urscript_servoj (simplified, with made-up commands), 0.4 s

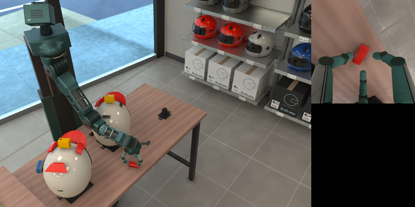R joints -23 33 62 39 -109 75, 472 236 56, 0 0 -100, 72 -69 0, 58, tips 0 -37 152, 32 18 153, -33 19 152. Torso joints 690. Base. Camera 1570 -219 1424, -68 38 -62, 49 87 -1
servoj([-0.4006, 0.5776, 1.0859, 0.6731, -1.8959, 1.3107])
rq_move(155)
set_thumb([0.000, -0.037, 0.152])
set_index([0.032, 0.018, 0.153])
set_middle([-0.033, 0.019, 0.152])
set_torso([0.690])
set_base([0.000, 0.000, 0.0000])

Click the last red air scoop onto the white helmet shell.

servoj([-0.3995, 0.5839, 0.9685, 0.6519, -1.8088, 1.2379])
set_base([0.000, 0.000, 0.0006])
